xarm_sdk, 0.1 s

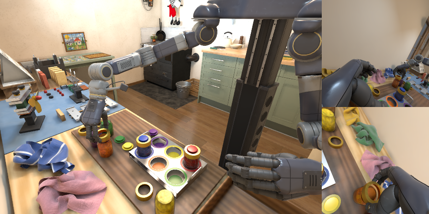R 633 -190 125, -11 -10 -99, 77 62 -15, 50, tips 15 14 125, 24 78 125, 6 78 125, -10 42 56, -22 41 51. L 435 252 237, 7 -92 -38, -95 6 -31, 77, tips 15 -1 124, 21 -93 126, 4 -92 125, -13 -93 122, -28 -94 107. Base. Camera 757 375 524, -52 -72 -47, -81 59 0
right.set_servo_cartesian([633.2, -190.0, 125.1, -171.4, 0.3, 128.8])
right.set_gripper_position(439)
right.move_thumb(14.8, 13.6, 124.6)
right.move_index(24.1, 78.4, 125.2)
right.move_middle(6.1, 77.9, 125.1)
right.move_ring(-10.0, 42.2, 56.1)
right.move_little(-21.7, 41.4, 50.9)
left.set_servo_cartesian([434.6, 252.2, 237.1, -140.7, -60.6, -128.9])
left.set_gripper_position(678)
left.move_thumb(15.0, -0.7, 123.9)
left.move_index(21.4, -92.7, 125.6)
left.move_middle(4.0, -91.9, 125.1)
left.move_ring(-12.7, -92.8, 121.9)
left.move_little(-27.5, -93.9, 107.5)
base.move(0.0, 0.0, 0.0)

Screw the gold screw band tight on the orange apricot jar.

right.set_servo_cartesian([633.4, -189.9, 116.4, -171.4, 0.3, 128.9])
right.set_gripper_position(309)
right.move_thumb(17.2, 49.1, 115.6)
right.move_index(21.8, 60.0, 121.5)
right.move_middle(5.5, 59.6, 120.1)
right.move_ring(-10.5, 41.8, 56.7)
right.move_little(-21.4, 41.4, 50.8)
left.set_servo_cartesian([434.4, 252.2, 237.2, -140.6, -60.6, -129.0])
left.set_gripper_position(675)
left.move_thumb(15.0, -0.8, 123.8)
left.move_index(21.4, -92.7, 124.9)
left.move_middle(4.1, -92.0, 125.1)
left.move_ring(-12.6, -92.1, 122.0)
left.move_little(-27.4, -94.1, 107.6)
base.move(-0.1, -0.2, 0.0)
